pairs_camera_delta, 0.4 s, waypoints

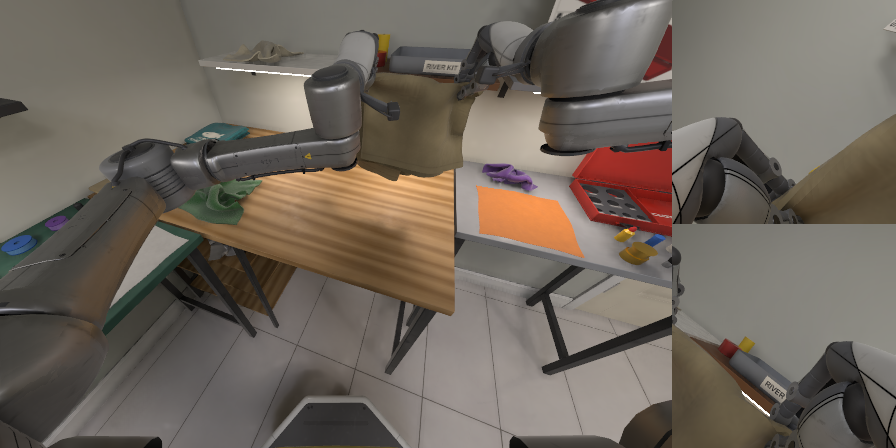R 250 -270 440, 0 8 100, -1 -100 8, 3, tips 16 38 135, 26 56 136, 7 57 138, -11 55 132. L 69 -321 490, 20 -21 96, -13 96 24, 3, tips 17 -39 135, 26 -57 137, 8 -59 138, -11 -54 133. Base. Head 0 45. Camera 480, -1 -71 -71

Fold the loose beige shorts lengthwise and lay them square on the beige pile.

R: position x=-8 y=-3 z=+4 rotation rx=-0.2 ry=+0.1 rz=-0.1 grip=-3 thumb thumb_x=+7 thumb_y=+46 thumb_z=-25 index index_x=-9 index_y=-29 index_z=-15 middle middle_x=-2 middle_y=-19 middle_z=-11 ring ring_x=+0 ring_y=-3 ring_z=-1 | L: position x=-9 y=-1 z=+5 rotation rx=+0.0 ry=+0.3 rz=-0.3 grip=-3 thumb thumb_x=+7 thumb_y=-47 thumb_z=-26 index index_x=-8 index_y=+30 index_z=-15 middle middle_x=-4 middle_y=+20 middle_z=-11 ring ring_x=+0 ring_y=+3 ring_z=-1 | base forward=+30 left=+65 turn_left=+6.1 | head pan=+0.0 tilt=+0.1
